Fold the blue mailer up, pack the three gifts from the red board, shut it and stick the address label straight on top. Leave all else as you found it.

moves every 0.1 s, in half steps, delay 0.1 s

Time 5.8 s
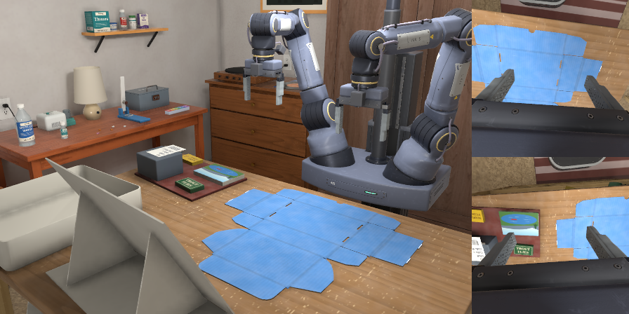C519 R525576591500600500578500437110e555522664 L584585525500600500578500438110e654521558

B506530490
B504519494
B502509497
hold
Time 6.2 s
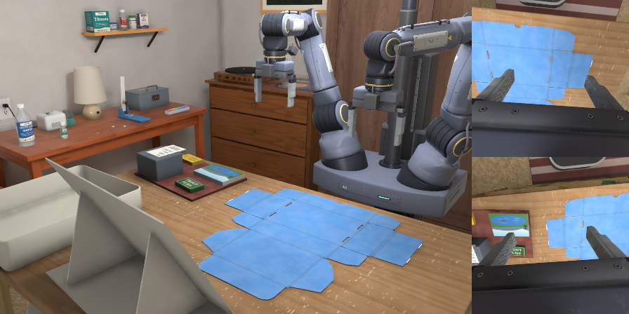C519 R532576584500600500576500436110e565522656 L589585517500600500577500436110e661521547

hold
hold
hold
hold
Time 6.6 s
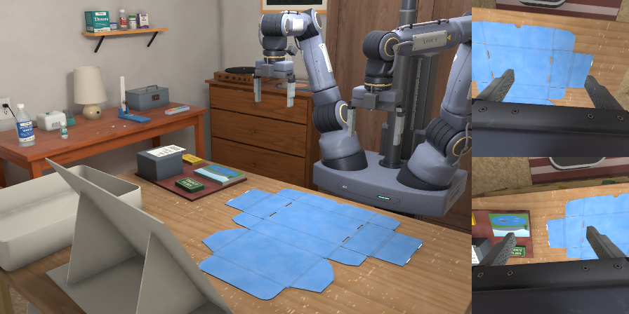C519 R531576585500600500576500435110e566522656 L589585518500600500577500436110e661521547

L501506502
L499518498499500498500
L496536495499500496500e490508482
L496552493498498494500e489512468
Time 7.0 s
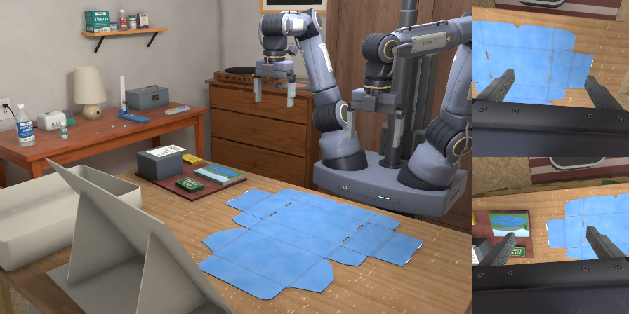C519 R531576585500600500576500435110e566522655 L588587517501600500577499436110e661521546

L495564491496498495500e488516460
L494572494e488520453
L492574496499500498500e492526450
L493570498501500502500e495528449
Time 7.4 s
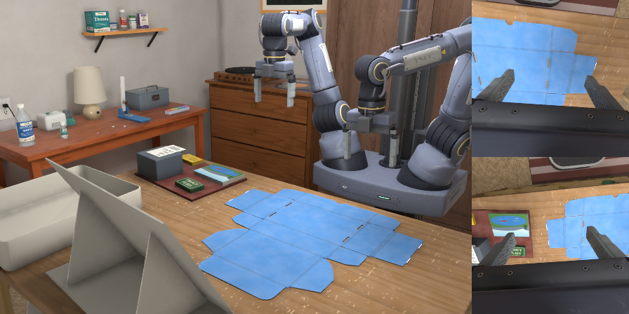C519 R531576585500600500576500435110e566522655 L587601516504600498577495436110e658525538

L494562502501502504500e502526451
L495552504502502506500e506524456
L495538504502500506500e508520468
L497526505502500506500e507516478
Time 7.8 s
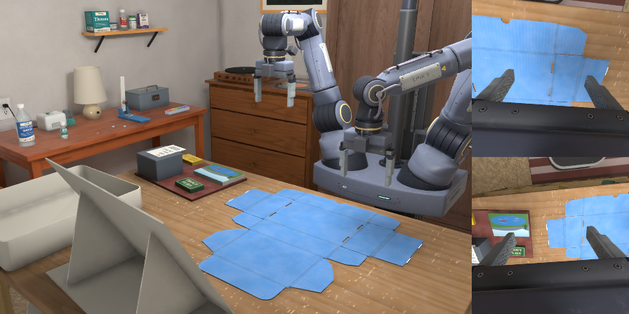C519 R531576585500600500576500435110e566522656 L585613516502600499577498436110e658531528

hold
hold
hold
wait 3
L503504501
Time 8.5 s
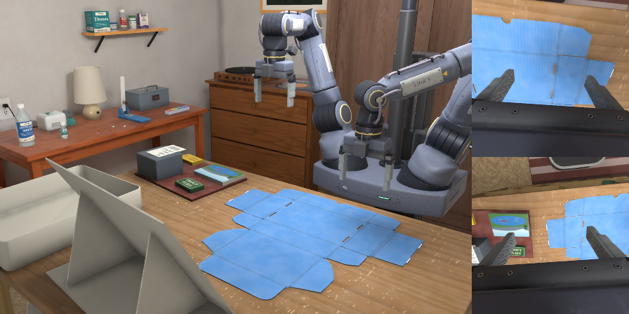C519 R531576585500600500576500435110e566522655 L585615516500600500577500436110e659533525

hold
L503502501
hold
hold
R494518487500500500460 L496508499500500500460
